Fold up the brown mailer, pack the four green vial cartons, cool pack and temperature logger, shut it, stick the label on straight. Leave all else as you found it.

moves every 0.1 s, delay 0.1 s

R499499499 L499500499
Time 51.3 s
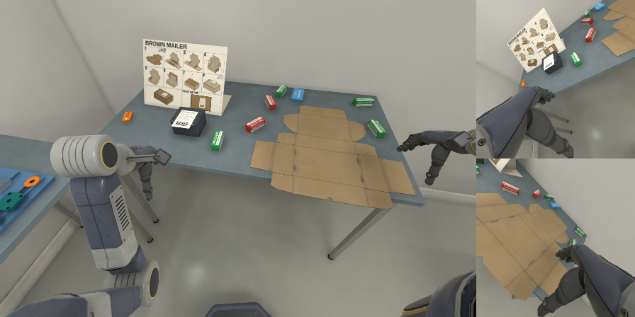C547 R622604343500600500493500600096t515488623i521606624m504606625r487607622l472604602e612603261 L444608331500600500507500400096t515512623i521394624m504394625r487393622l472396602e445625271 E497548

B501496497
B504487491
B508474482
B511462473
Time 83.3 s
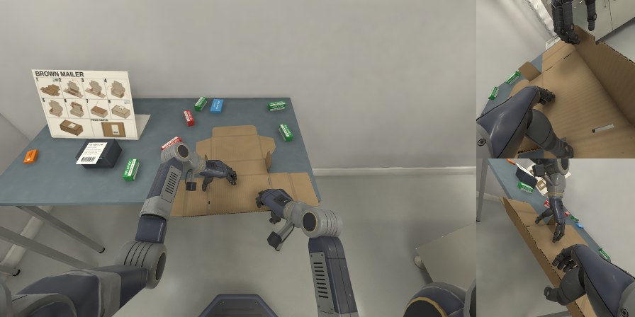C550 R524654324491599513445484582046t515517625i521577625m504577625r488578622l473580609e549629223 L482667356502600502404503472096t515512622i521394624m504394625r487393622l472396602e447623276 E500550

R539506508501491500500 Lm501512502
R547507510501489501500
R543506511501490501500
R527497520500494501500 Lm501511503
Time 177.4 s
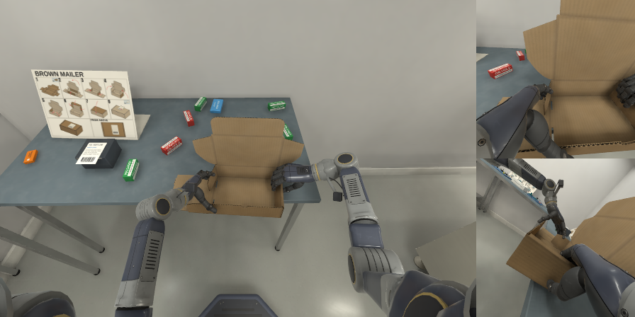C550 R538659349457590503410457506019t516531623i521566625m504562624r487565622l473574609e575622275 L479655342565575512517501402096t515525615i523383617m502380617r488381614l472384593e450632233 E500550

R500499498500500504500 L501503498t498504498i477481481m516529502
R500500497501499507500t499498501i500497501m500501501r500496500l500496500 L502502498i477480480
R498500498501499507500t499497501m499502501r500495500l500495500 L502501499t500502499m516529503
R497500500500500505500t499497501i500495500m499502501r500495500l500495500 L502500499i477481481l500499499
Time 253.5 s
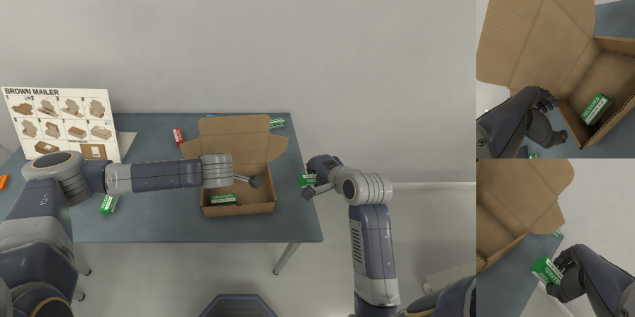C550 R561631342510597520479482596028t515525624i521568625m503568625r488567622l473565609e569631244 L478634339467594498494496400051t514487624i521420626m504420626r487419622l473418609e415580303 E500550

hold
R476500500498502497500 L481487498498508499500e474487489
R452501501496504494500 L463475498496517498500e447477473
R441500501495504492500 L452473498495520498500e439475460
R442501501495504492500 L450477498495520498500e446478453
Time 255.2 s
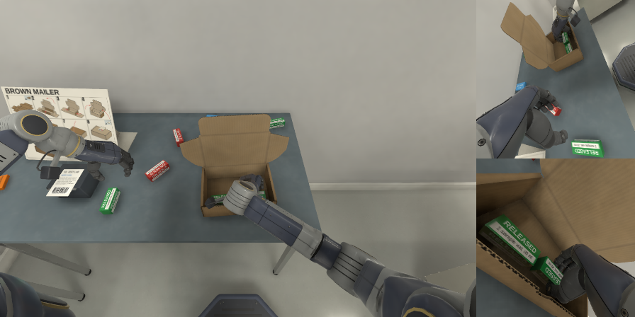C550 R513662342534594503490500600028t515525624i521568625m504568625r488567622l473565609e567624275 L404626337480598501411482458051t515487624i521420626m504420626r487419622l473418609e377570253 E500550

Rt500498500i500502500m500502500r500502500l500503500 L457526499495521499500
R501496499t500497500i500503500m500504500r500504500l500504500 L460524499495519499500e510501532
R501479499t500496500i500504500m500505500r500505500l500505500 L476515499497511499500
R501460499i500504500r500506500l500510500 L492504499
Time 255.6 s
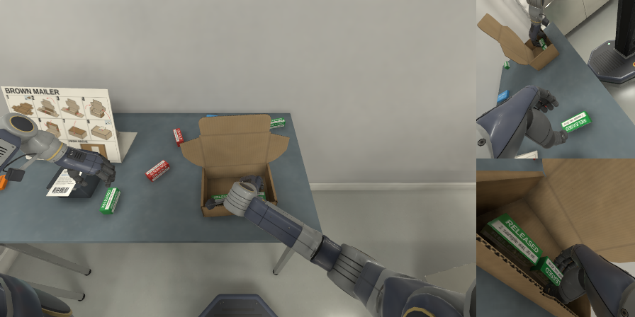C550 R514662342534594503490500599033t515522624i521570625m504570625r488570622l473567609e567624274 L385637336483599499402483488051t515487624i521420626m504420626r487419622l473418609e381573264 E500550

R501450499i500503500 L500499499500501501500
R504452499500499501500t500497500i500504500m500503500r500504500l500508500e501488521
R519465501500494504500t500493500i500507500m500507500r500507500l500507500e516496501
R536477503501489508500l500506500e527506476
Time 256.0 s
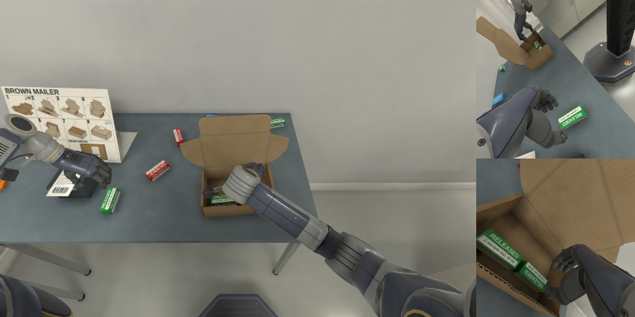C550 R515641342532595505488499599043t515518624i521576625m504576625r488577622l473579609e569621280 L383638336484599498402483492051t515487624i521420626m504420626r487419622l473418609e382573266 E500550

R544482502501487510500i500504500l500504500
R545482502502487510500
R544483503502487510500
R543483503502487510500
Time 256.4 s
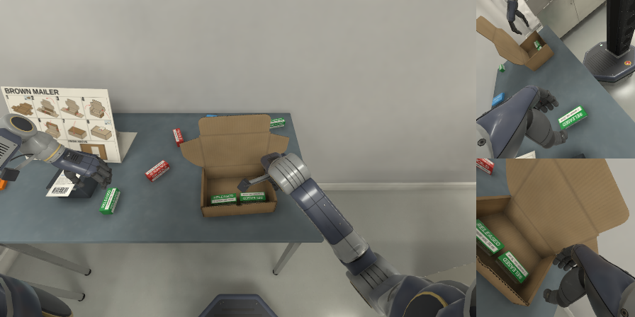C550 R530634344519598510472495596054t515512624i521581625m504581625r488582622l473584609e577624267 L382638336483599498402483492051t515487624i521420626m504420626r487419622l473418609e381573266 E500550

R543484504501487510500
R544484504501487510500e522493491
R545484504501486510500
R542484503501487510500
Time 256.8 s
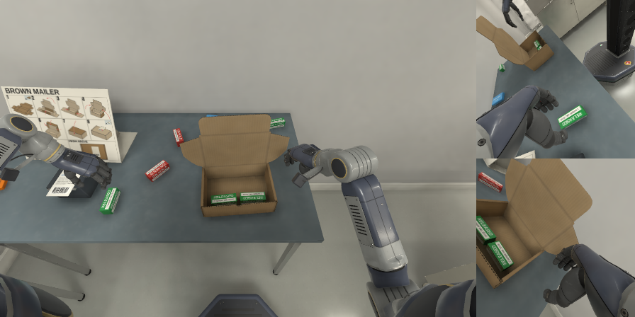C550 R551626347499599514452487587054t515512624i521581625m504581625r488582622l473584609e588623258 L382638336483599498402483491051t515487624i521420626m504420626r487419622l473418609e381573266 E500550

R525489501501492507500
R508496499
hold
hold
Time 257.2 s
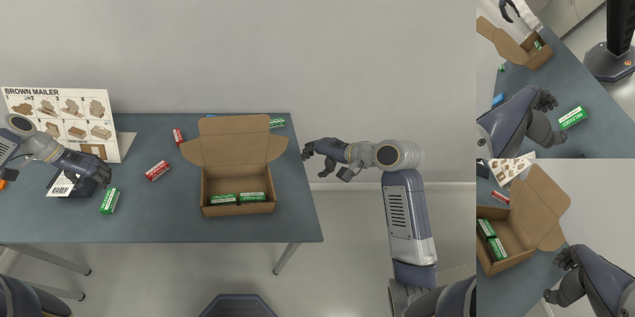C550 R559623348490598515445482582054t515512624i521581625m504581625r488582622l473584609e590621258 L382638336483599498402483491051t515487624i521420626m504420626r487419622l473418609e381573266 E500550

hold
hold
hold
R501500499 L502498498
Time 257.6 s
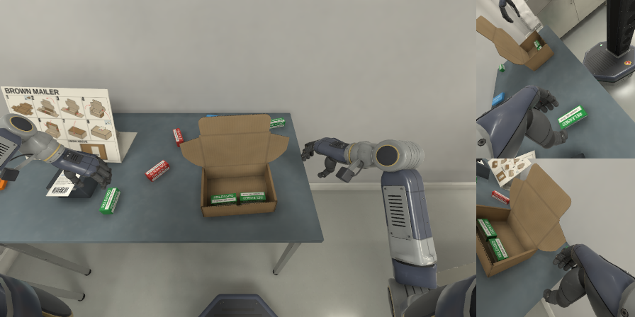C550 R559623348490598515445482582054t515512624i521581625m504581625r488582622l473584609e591621258 L382638336483599498402483491051t515487624i521420626m504420626r487419622l473418609e381573266 E500550

hold
L501499499
hold
hold
L504521499
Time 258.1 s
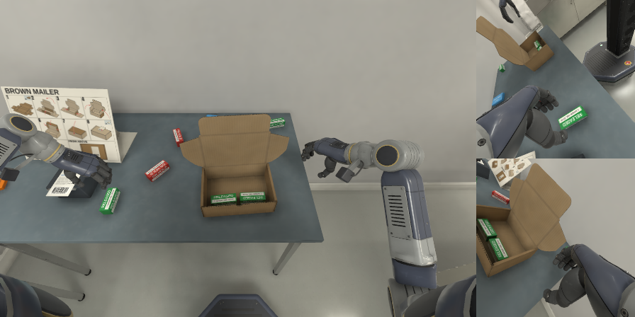C550 R559623348490598515445482582054t515512624i521581625m504581625r488582622l473584609e591621258 L383638336483599498402483491051t515487624i521420626m504420626r487419622l473418609e381573265 E500550

L506542498501501500500
L504548498
L501543499t500494500i500505500m500505500r500504500l500503500e510518510
L501533499t500486500i500512500m500513500r500512500l500511500
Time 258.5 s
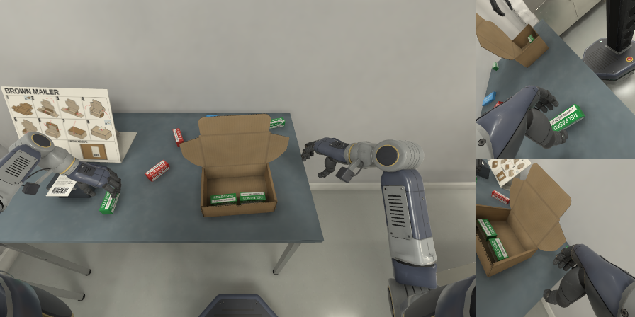C550 R559623348490598515445482582054t515512624i521581625m504581625r488582622l473584609e591621258 L384655336484599499402484492051t515486624i521420626m504420626r487419622l473418609e384580267 E500550

L501521499500500501500i500513500m500513500r500512500l500511500
L501509499t500496500i500502500m500505500r500509500l500508500
Lt501496499i500503499m501501499r500506500l500506500
Lt501488497i500506498m501501498
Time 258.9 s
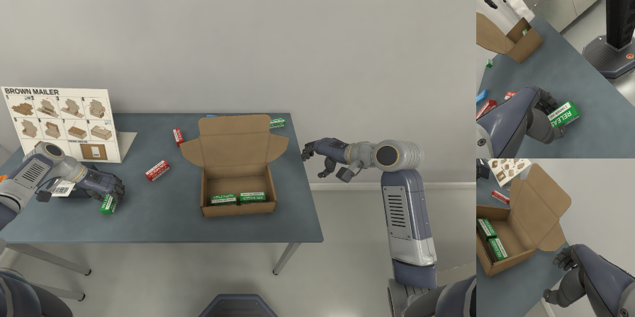C550 R559623348490598515445482582054t515512624i521581625m504581625r488582622l473584609e591621258 L384663336483599499402483492032t514477625i521430626m504431626r487432622l473429609e386584269 E500550

Lt502483495i500509497m500503498
Lt501484496r501503499
L500496499t501484496i500510498m500505499r501504499l499502500
L500478499
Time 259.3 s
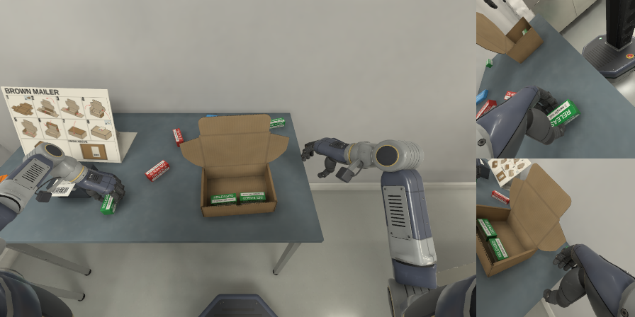C550 R559623348490598515445482582054t515512624i521581625m504581625r488582622l473584609e591621258 L384663336483599499402483492029t516475624i521431625m504431625r487433622l473433609e387585269 E500550

L501461499r500503499
L501469498t500484496m500504499
hold
hold
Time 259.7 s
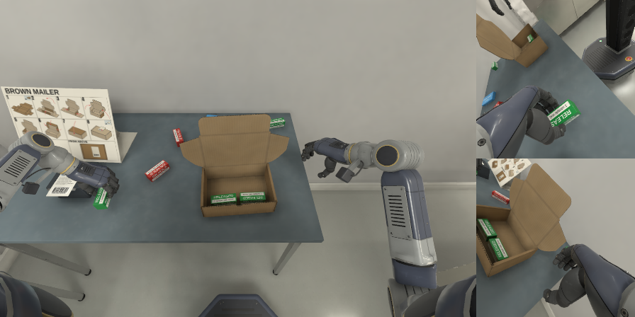C550 R559623348490598515445482582054t515512624i521581625m504581625r488582622l473584609e591621259 L384652336483598499402483492029t516475624i521431625m504431625r487433622l472434609e383580266 E500550

R500500500 L501500500
L501499500
hold
hold
Le504510501
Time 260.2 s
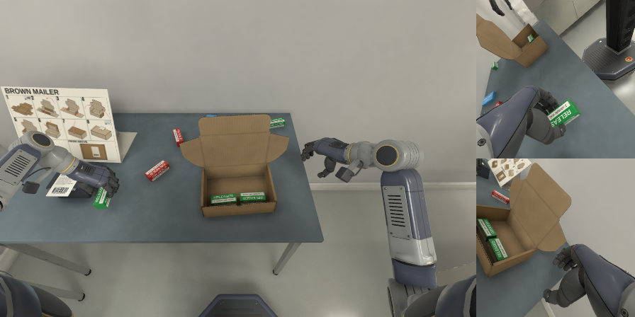C550 R559623348490598515445482582054t515512624i521581625m504581625r488582622l473584609e591621258 L384652336483599499402483492029t516475624i521431625m504431625r487433622l472434609e384580267 E500550

Le508520500
Lt499484496m500503499e510522501
Le511521502
Le511519504
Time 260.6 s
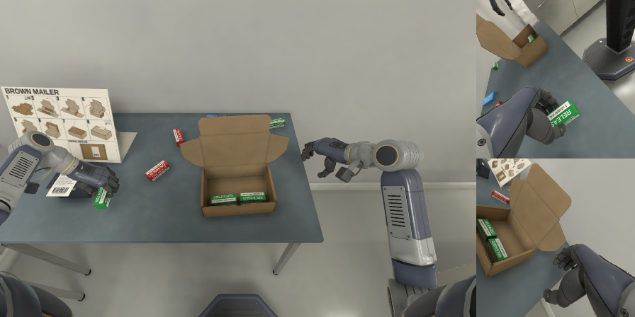C550 R559623348490598515445482582054t515512624i521581625m504581625r488582622l473584609e591621258 L384652336483599499402483492029t516475624i521431625m504431625r487433622l472434609e386587266 E500550

Le512518505
Le513517506
Le514516507
Le514515507
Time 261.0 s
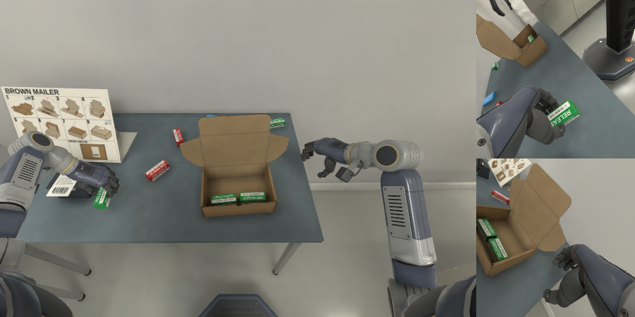C550 R559623348490598515445482582054t515512624i521581625m504581625r488582622l473584609e591621258 L384652336483599499402483492029t515475624i521431625m504431625r487433622l472434609e393597268 E500550

Le515514508
Le515512509
Le515511510
Le515510511
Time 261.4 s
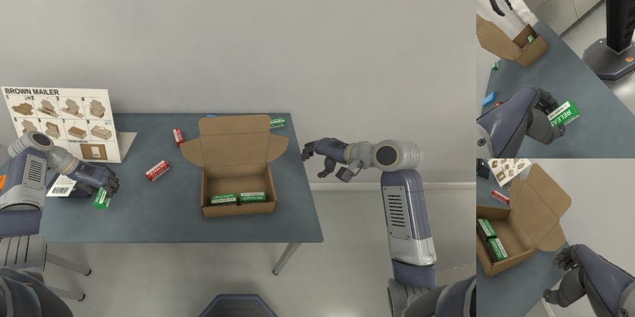C550 R559623348490598515445482582054t515512624i521581625m504581625r488582622l473584609e591621258 L384652336483599499402483492029t515475624i521431625m504431625r487433622l472434609e399603271 E500550

Le515508511
Le515506511
hold
hold
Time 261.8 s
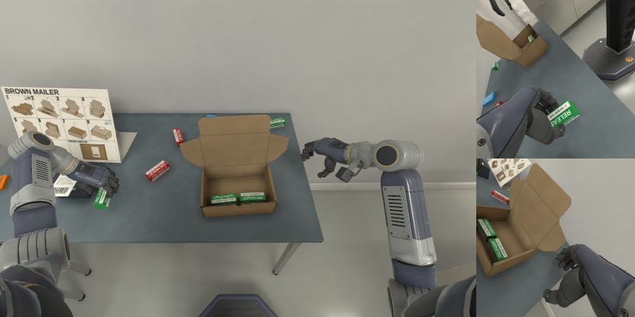C550 R559623348490598515445482582054t515512624i521581625m504581625r488582622l473584609e591621258 L384652336483599499402483492029t515475624i521431625m504431625r487433622l472434609e404606274 E500550

R502499500501501500500 L503498498500499500500
R511496504502505501500 L518491491500492500500
R520492508504510502500 L534483482500484500500
R526490510506513502500 L542479478500480500500
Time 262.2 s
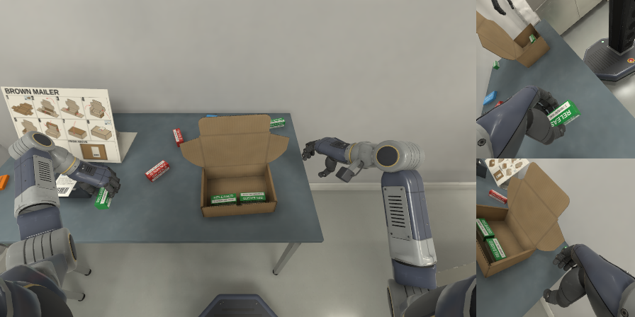C550 R561623349490598516448481583054t515512624i521581625m504581625r488582622l473584609e591621258 L387651335483599498402483487029t515475624i521431625m504431625r487433622l472434609e407609272 E500550

R527490511506513502500 L544479478500479500500
R526491512506513503500 L545482481500479500500
R524492512506513502500 L547484486500479500500
R516495507504509501500 L549488492500479499500
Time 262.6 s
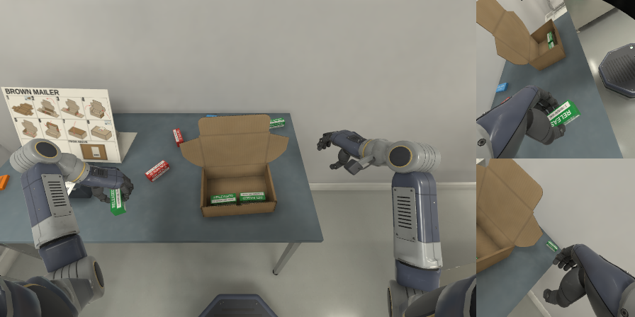C550 R573618356490596528468471590054t515512624i521581625m504581625r488582622l473584609e589622257 L409641326484598493413482454029t515475624i521431625m504431625r487433622l472434609e423624261 E500550

L551492496500479499500
L552496500499480500500
L551498504500480500500
L551500506500479499500t499484496r501504499
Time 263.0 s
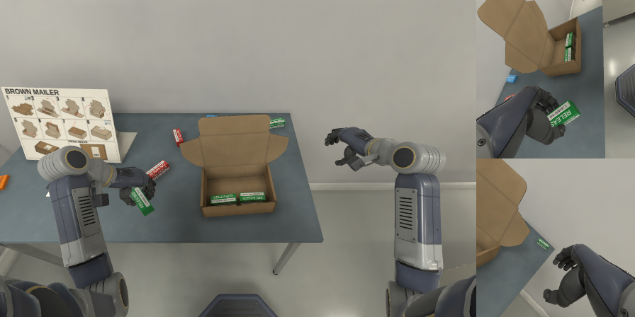C550 R575617358491595530473469591054t515512624i521581625m504581625r488582622l473584609e589622257 L431638325487598488431482430029t515475624i521431625m504431625r487433622l472434609e434629256 E500550

L551500506500479499500
L551499507500479500500
L551499509500479500500
L549500515501479499500
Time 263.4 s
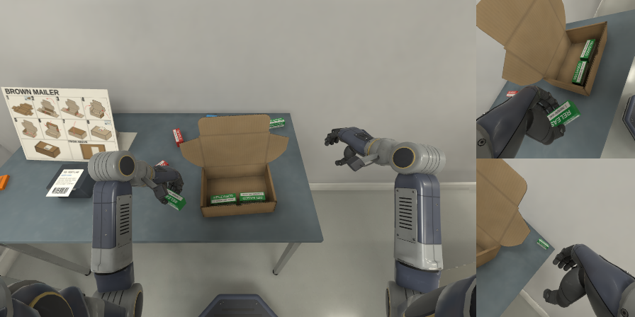C550 R575617358491595530473469591054t515512624i521581625m504581625r488582622l473584609e589622257 L454638329492598484457482412029t515475624i521431625m504431625r488433622l472434609e440630256 E500550

L546500521501479499500
L543499526500479500500
L541499530500479500500
L539499532501479499500
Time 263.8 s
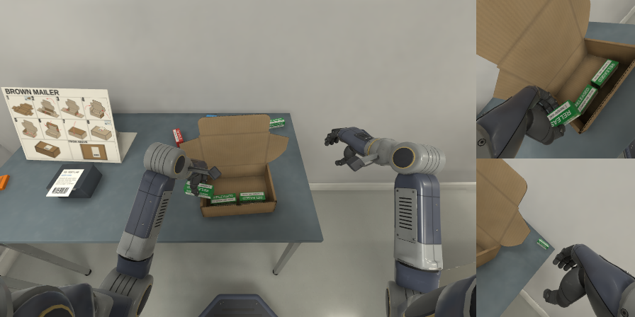C550 R575617358491595530473469591054t515512624i521581625m504581625r488582622l473584609e589622257 L471639338496598482483482403029t515475624i521431625m504431625r488433622l472434609e441628264 E500550

L537501531501480499500
L523517520501486499500
L507536506
R499498498 L499546498
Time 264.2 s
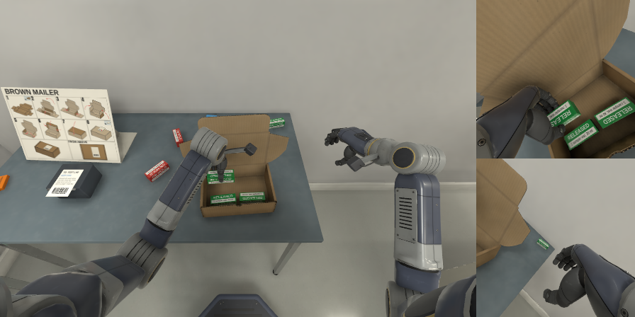C550 R575617357491595530473469591054t515512624i521581625m504581625r488582622l473584609e588622256 L486642351501598483509483402029t515475624i521431625m504431625r488433622l472434609e446622277 E500550

L497545498
L498535499500500500500m501502500r500504498
L499521499t500487497i499508498m500502500r500503499
L499509499t500495499i500503499m500501500r500501500
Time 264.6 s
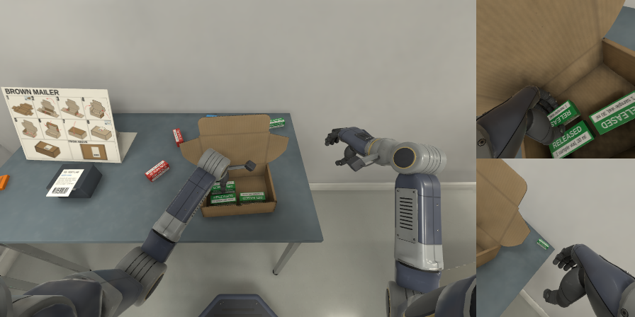C550 R575617357491595530473468591054t515512624i521581625m504581625r488582622l473584609e589622257 L486661351501598482510482402029t515475624i521431625m504431625r488433621l472434609e447626270 E500550

Lt500501500i500499500m499500500r500499500l500499500
L499500498t500502500i500498500m500498500r500498500l500498500
Lt500503500i500497500m500496500r500497500l500496500
Lt500504500i500496500m500495500r500496500l500495500
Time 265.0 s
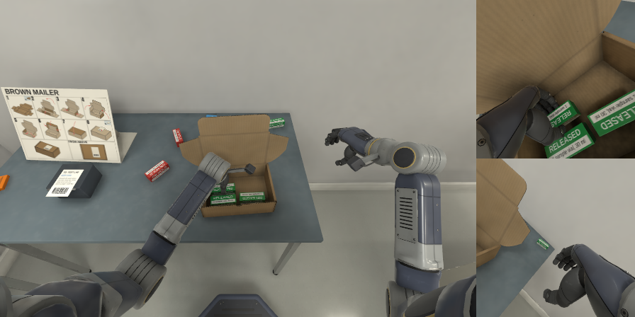C550 R575617357491595530473468591054t515512624i521581625m504581625r488582622l473584609e589622257 L486662351501598483510483402032t515477624i521430625m504430626r488431622l472433609e446626269 E500550

L499500499
R499499499
hold
hold
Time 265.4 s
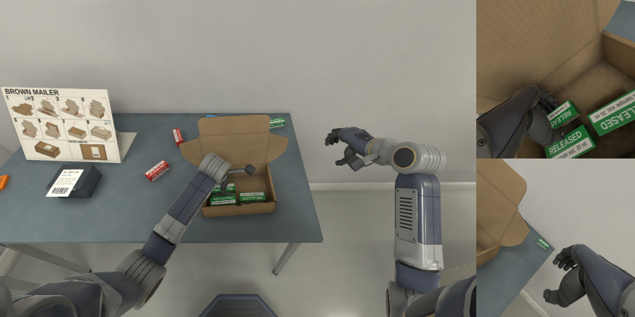C550 R575617357491595530473469591054t515512624i521581625m504581625r488582622l473584609e589622257 L486663351501598483510483402040t515480624i521426625m504425626r488427622l472429609e446626269 E500550

L499497499
L499480499
L499461499e498494515
L500452499r500497500l500495500e498491521
L499451498l500494500
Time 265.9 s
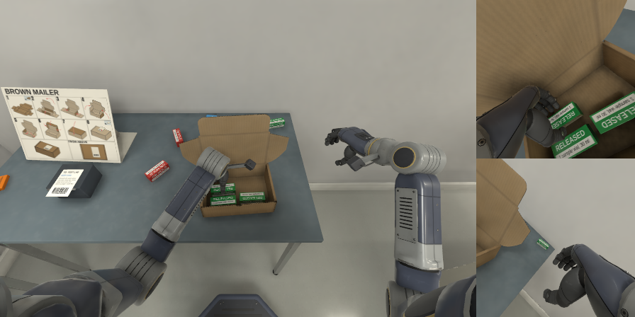C550 R575617357491595530473469591054t515512624i521581625m504581625r488582622l473584609e589622257 L486654351501599483510483402040t515481624i521426625m504425626r488427622l472429609e446625272 E500550

L490454489503503500500r500498500
L478458478507505499500
L471460471509506499500
R498499498500500500500 L470461471509506499500
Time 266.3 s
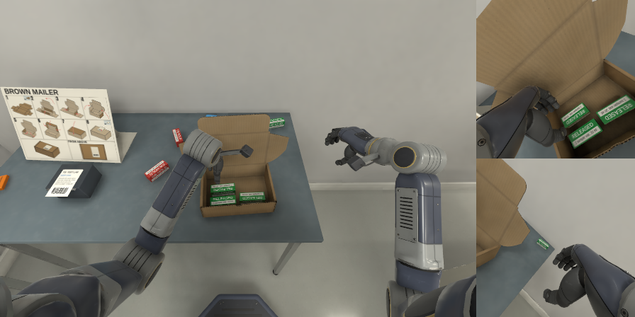C550 R575617357491595530473469591054t515512624i521581625m504581625r488582622l473584609e589622256 L482634346501599488506488401041t515481624i521426625m504425626r488425622l472423609e444624273 E500550

R499499499 L466464474509506499500
L460470479508507500500
L453481488508507500500
L447492496509506499500
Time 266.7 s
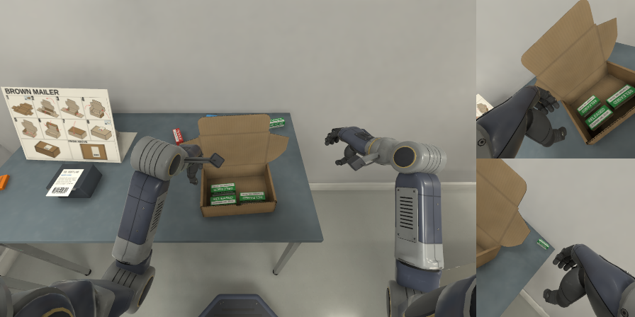C550 R575617358491595530473469591054t515512624i521581625m504581625r488582622l473584609e589622257 L468618336502600502497502400041t515481624i521426625m504425626r488425622l472423609e441627266 E500550

L445498502509506499500
L446499507509506500500
L450500517509506500500
L456501528509506499500
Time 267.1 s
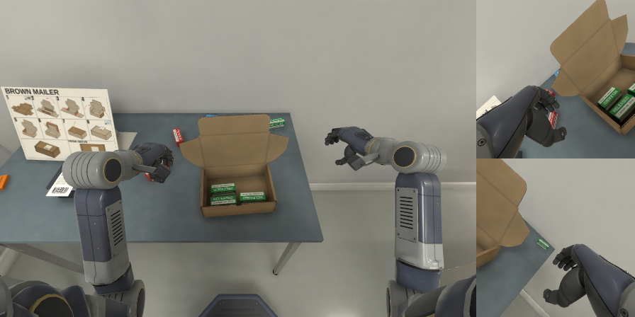C550 R575617358491595530473469591054t515512624i521581625m504581625r488582622l473584609e589622257 L445616337504599516487516402041t515481624i521426625m504425626r488425622l472423609e439630256 E500550

L462500537509506499500
L467500538509506500500
L479500525507503500500
L492499508
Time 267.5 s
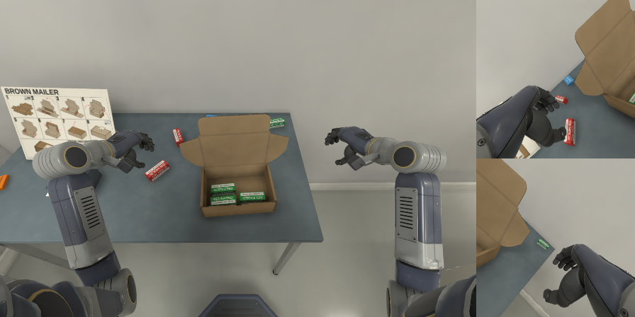C550 R575617358491595530473469591054t515512624i521581625m504581625r488582622l473584609e589622257 L427616351507596528478529407041t515481624i521426625m504425626r488425622l472423609e433627261 E500550

hold
hold
L501500499500500500500
hold
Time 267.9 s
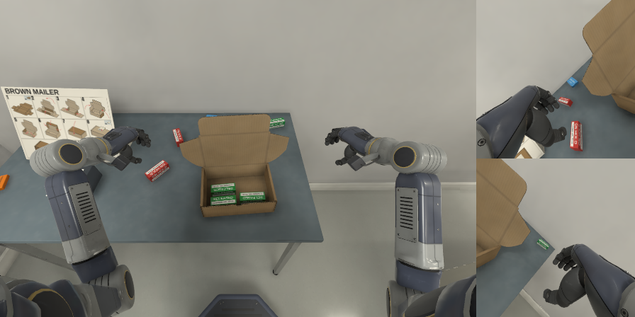C550 R575617357491595530473469591054t515512624i521581625m504581625r488582622l473584609e589622257 L425616354507595530478531408041t515481624i521426625m504425626r488425622l472423609e432627261 E500550

hold
R499499500
hold
hold
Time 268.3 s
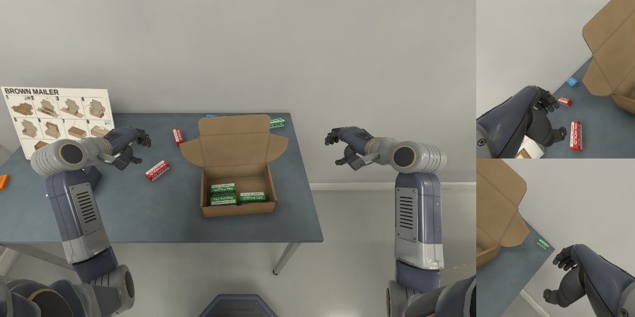C550 R575617358491595530473469591054t515512624i521581625m504581625r488582622l473584609e589622257 L425616354507595530478531408041t515481624i521426625m504425626r488425622l472423609e432627261 E500550

hold
B504501500
B511503500
B519505500
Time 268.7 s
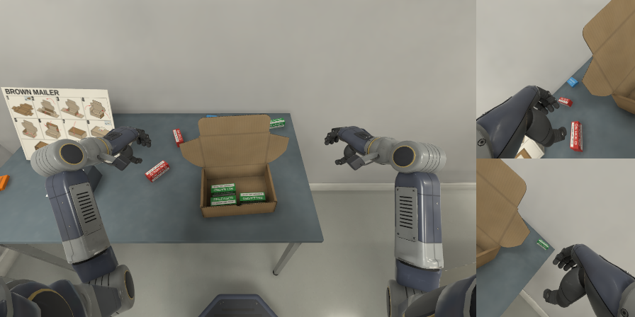C549 R575616358491595530473468591054t515512624i521581625m504581625r488582622l473584609e589622258 L425616354507595531478531408041t515481624i521426625m504425626r488425622l472423609e432627262 E500550

B526506500
B534508500
B540509500
B545511501
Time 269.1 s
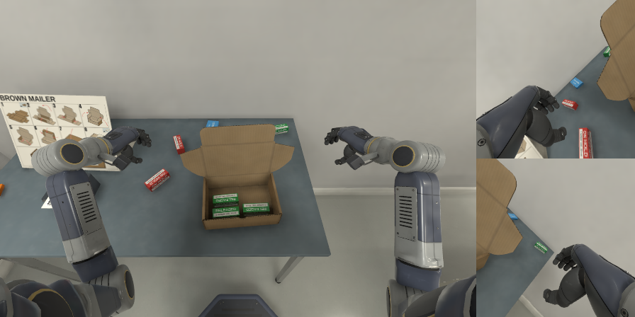C550 R575617358491595530473469591054t515512624i521581625m504581625r488582622l473584609e589622258 L425616354507595530478531408041t515481624i521426625m504425626r488425622l472423609e432627262 E500550

B550512501
B554513500
B557513500
B558514500
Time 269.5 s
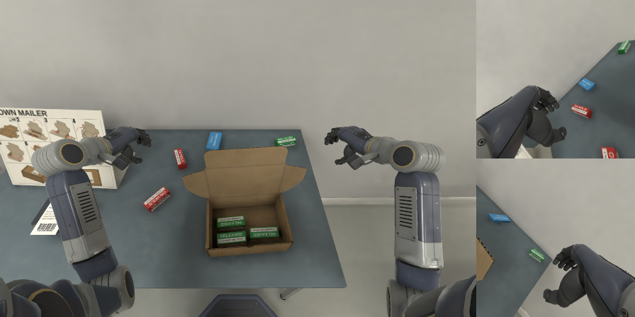C550 R575617358491595530473469591054t515512624i521581625m504581625r488582622l473584609e590622255 L425616354507595530478531408041t515481624i521426625m504425626r488425622l472423609e433627259 E500550

B558514500
L500499498 B557514500
B555513501
B552513501
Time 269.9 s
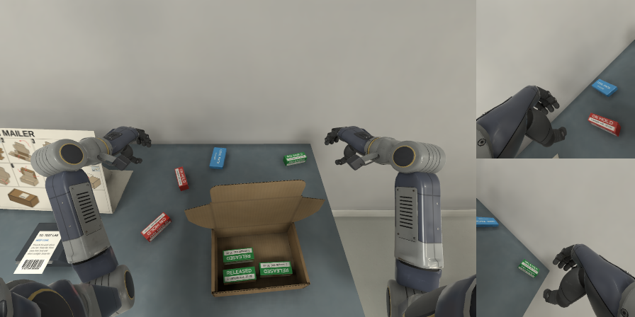C550 R575617358491595530473469591054t515512624i521581625m504581625r488582622l473584609e590622254 L425616354507595530478531408041t515481624i521426625m504425626r488425622l472423609e433627258 E500550

B548512500
B543510500
B536508500
B529507500
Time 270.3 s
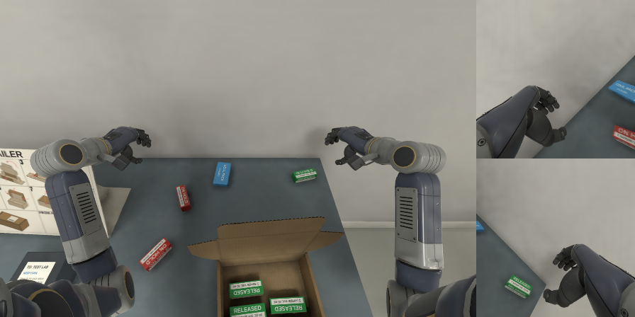C550 R575617357491595530473469591054t515512624i521581625m504581625r488582622l473584609e590622256 L426616353507595530478531408041t515481624i521426625m504425626r488425622l472423609e433627260 E500550

B522506500
B515504500
B507501500
hold
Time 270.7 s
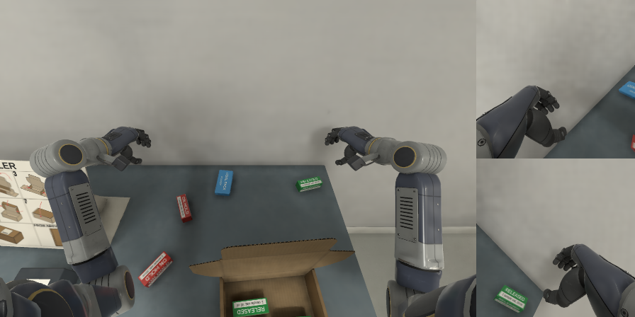C550 R575617357491595530473469591054t515512624i521581625m504581625r488582622l473584609e590622256 L426616353507595530478531408041t515481624i521426625m504425626r488425622l472423609e433627260 E500550

hold
hold
R499500500
hold
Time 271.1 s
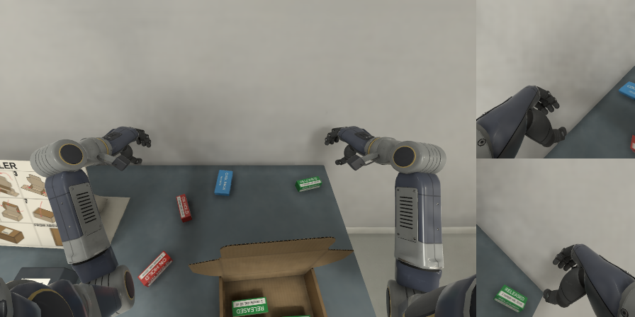C550 R575616358491595530473468591054t515512624i521581625m504581625r488582622l473584609e589622258 L425616354507595530478531408041t515481624i521426625m504425626r488425622l472423609e432627262 E500550

hold
hold
hold
Re504498499
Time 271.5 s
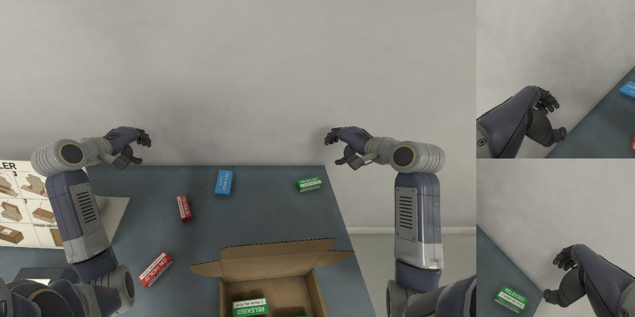C550 R575617358491595530473469591054t515512624i521581625m504581625r488582622l473584609e589622257 L425616354507595530478531408041t515481624i521426625m504425626r488425622l472423609e432627261 E500550

Re513493496
Re522488494
Re525485492
R500499499e526483492
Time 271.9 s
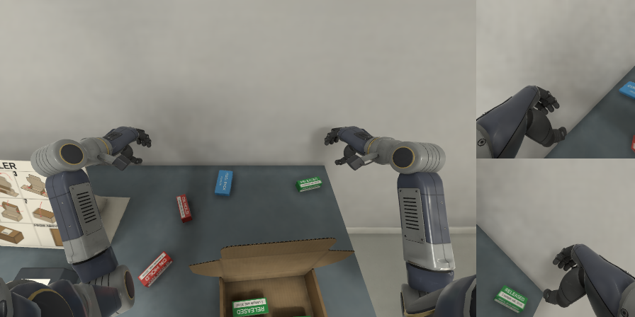C550 R575617358491595530473469591054t515512624i521581625m504581625r488582622l473584609e597618254 L425616354507595530478531408041t515481624i521426625m504425626r488425622l472423609e432627261 E500550

Re526481493
Re526479493
Re525477494
hold
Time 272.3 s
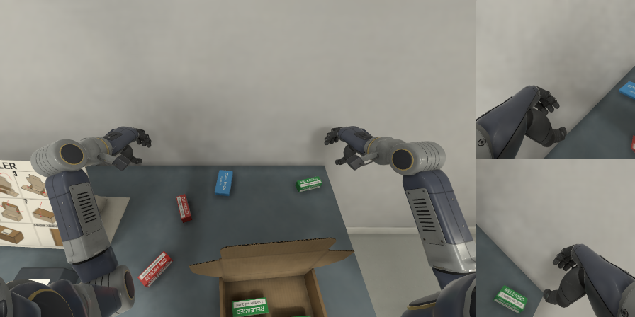C550 R575617358491595530473469591054t515512624i521581625m504581625r488582622l473584609e606611252 L425616354507595530478531408041t515481624i521426625m504425626r488425622l472423609e432627261 E500550

Re506494499
hold
hold
R494513500494500498500t500501500i500499500r500499500l500499500 L513505500501509503500t500504500i500496500m500496500r500496500l500496500
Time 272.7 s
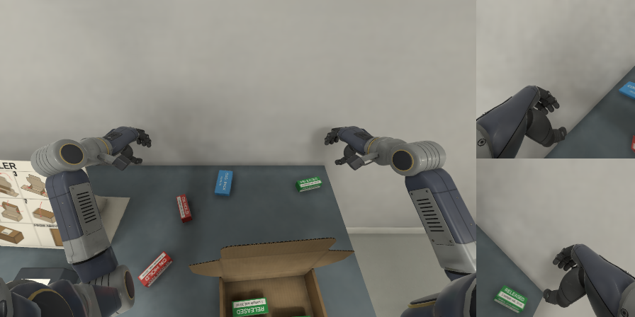C550 R575617358491595530473469591054t515512624i521581625m504581625r488582622l473584609e610607251 L425616354507595530478531408041t515481624i521426625m504425626r488425622l472423609e432627261 E500550

R490527501489500497500 L526510501501519505500t500512500i500487500m500488500r500488500l500488500
R488532502487499496500 L531513501501522506500t500518500i500482500m500482500r500484500l500483498
R488532501487499496500 L530512501501522507500r500486500
R488531501487500496500 L530512500501522507500
